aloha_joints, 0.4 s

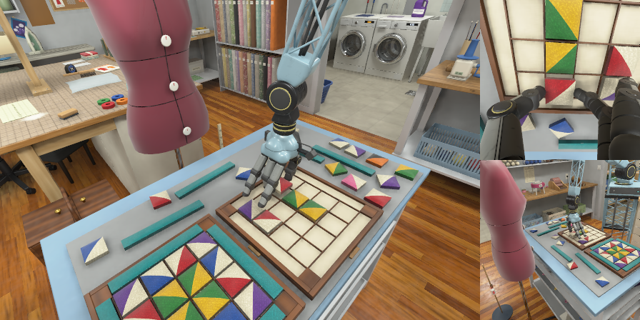R joints 44 51 10 113 -22 18 -72, 538 -341 65, 1 2 -100, 57 82 2, 52, tips 0 -39 176, 30 112 168, 0 36 178, -30 115 165. Torso joints 663. Base. Camera 499 240 563, 22 -78 -58, -97 -24 -5
[0.776, 0.887, 0.179, 1.966, -0.382, 0.321, -1.262, 0.34, 0.000, -0.039, 0.176, 0.030, 0.112, 0.168, 0.000, 0.036, 0.178, -0.030, 0.115, 0.165, 0.663, 0.000, 0.000, 0.000]

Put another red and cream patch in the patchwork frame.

[0.797, 0.917, 0.189, 1.959, -0.389, 0.298, -1.279, 0.25, 0.000, -0.037, 0.176, 0.030, 0.117, 0.163, 0.000, 0.032, 0.178, -0.030, 0.114, 0.166, 0.663, 0.000, 0.000, 0.000]
